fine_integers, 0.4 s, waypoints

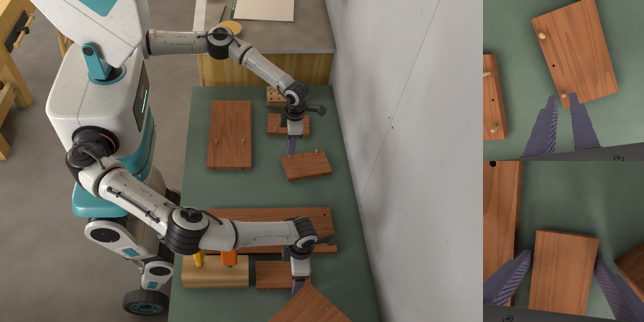R 574 -370 13, 1 0 -100, -1 -100 0, 96. L 596 74 69, 1 0 -100, -1 -100 0, 18. Base. Camera 420 -864 1180, 0 62 -78, 100 -1 -1
57369,-37019,1335,-31397,183,-119,9600,59639,7407,6914,31413,-122,119,1806,0,0,0

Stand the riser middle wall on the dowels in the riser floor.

57363,-37002,1325,-31415,-2,-2,4646,59640,7411,6913,31465,24,158,4746,-30,-6,0
